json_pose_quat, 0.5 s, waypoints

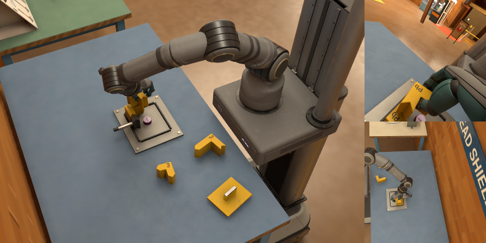R 402 -174 98, 5 -24 -97, -98 -18 -1, 16, tips 8 25 104, 15 53 104, 2 53 106. Base. Camera 689 715 1082, -28 -57 -77, -90 44 0
{"arm": {"position": [0.402, -0.174, 0.098], "rotation": [0.077, 0.763, -0.634, 0.097], "gripper": 0.016, "thumb": [0.008, 0.025, 0.104], "index": [0.015, 0.053, 0.104], "middle": [0.002, 0.053, 0.106]}, "base": [0.000, 0.000, 0.000]}

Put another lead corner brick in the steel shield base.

{"arm": {"position": [0.398, -0.174, 0.102], "rotation": [0.075, 0.763, -0.634, 0.099], "gripper": 0.001, "thumb": [0.014, 0.059, 0.087], "index": [0.017, 0.033, 0.096], "middle": [0.004, 0.038, 0.098]}, "base": [-0.058, -0.001, 0.000]}
